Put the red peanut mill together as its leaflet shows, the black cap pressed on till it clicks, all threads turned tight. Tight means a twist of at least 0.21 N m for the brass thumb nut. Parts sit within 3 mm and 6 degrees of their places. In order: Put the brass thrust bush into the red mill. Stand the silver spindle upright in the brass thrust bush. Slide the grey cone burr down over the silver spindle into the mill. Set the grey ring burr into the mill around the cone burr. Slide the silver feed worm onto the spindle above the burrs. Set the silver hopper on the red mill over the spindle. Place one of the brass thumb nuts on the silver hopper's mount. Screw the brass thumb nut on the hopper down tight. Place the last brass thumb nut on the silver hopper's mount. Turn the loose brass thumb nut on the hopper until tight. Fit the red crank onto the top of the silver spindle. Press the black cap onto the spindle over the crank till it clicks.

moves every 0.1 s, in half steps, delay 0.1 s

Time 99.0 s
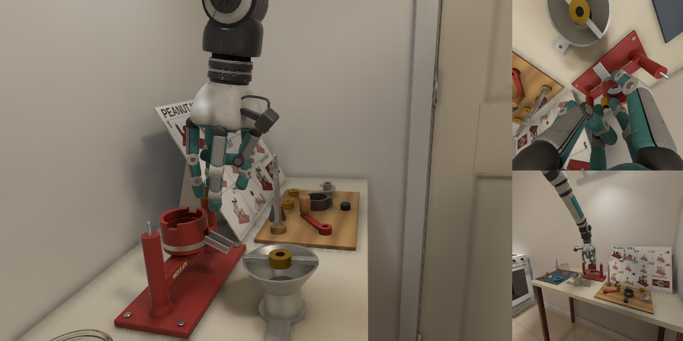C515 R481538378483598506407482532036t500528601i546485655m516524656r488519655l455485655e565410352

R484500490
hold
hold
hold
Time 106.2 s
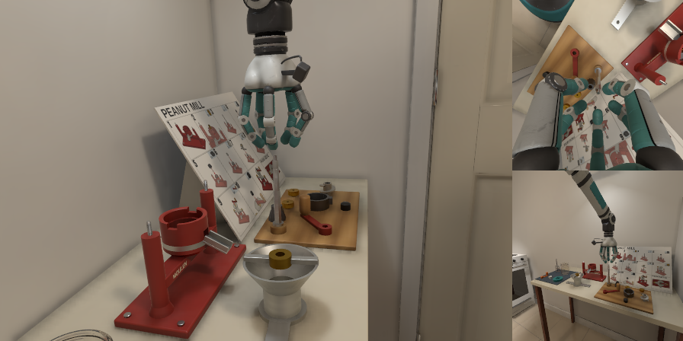C515 R505530416500600500412500547042t500465647i524492647m515521647r485521647l475492647e575409370

Rt500503498i492502497m496493497r505493497l508503497
R502506499t500501500i499500500m499499500r501499500l501500500
R502528499t500502500l499500500
R502548499
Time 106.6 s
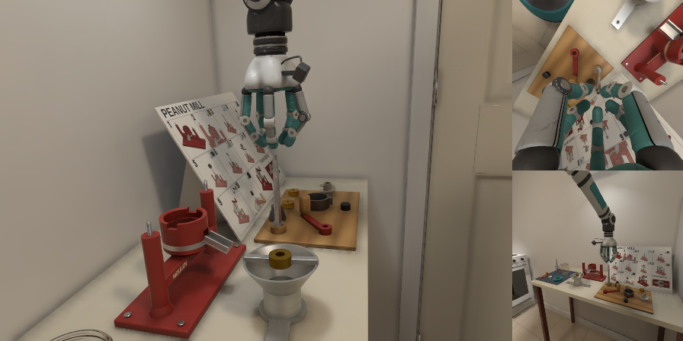C515 R505530416500600500412500547029t500473646i519493646m512517645r488516646l481494646e575409370

R503554497i500500499m500499500r500500499l500500499
R502546499t500509496i486505493m492488493r508489493l514504493
R504536499t500502500i501500500m501500500r499501500l500499500
R504522499r498503502l497499502
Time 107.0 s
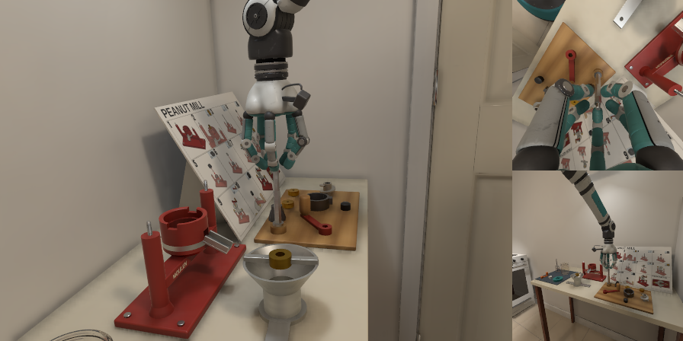C515 R505541416500600500412500547024t500477645i518494645m511515645r489515645l481494645e571415372

R502508499
R502500499
hold
Rm500501500
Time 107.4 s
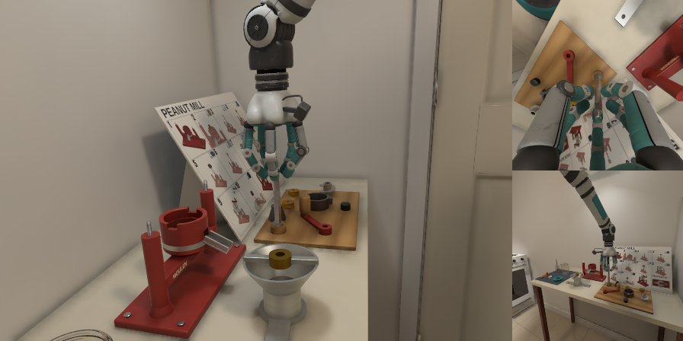C515 R505545416500600500412500547028t500478646i521493646m513517646r487518647l479493646e570416373

Rt500502500i498501500m498498500r502498500l503501500
Rt500504500i496501500m497496500r503496500l505502500
Ri496501500r503496500
Rt500504500i496501500m497496500r503495500l505502500
Rt500504500i495502500m497496500r503495500l505502500
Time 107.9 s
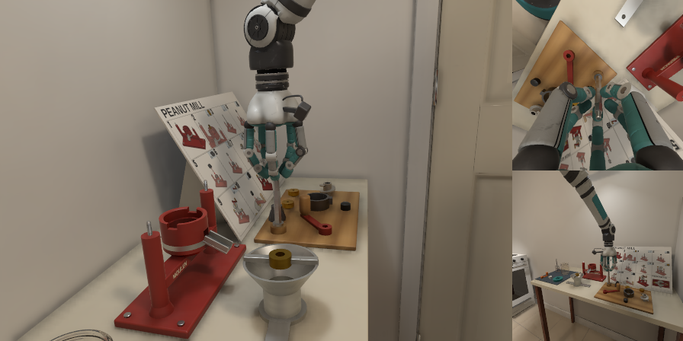C515 R505545416500600500412500547021t500481646i519494646m511515647r489515647l483495647e570416373

Rt500504501m497496500r503495500l505501500
Rt500504501i495502500m497496500r504495500l506502500
Rt500505500i495502500m497496500r504495500l506502500
Rt500506500i495501500m497495500r504494500l506502500
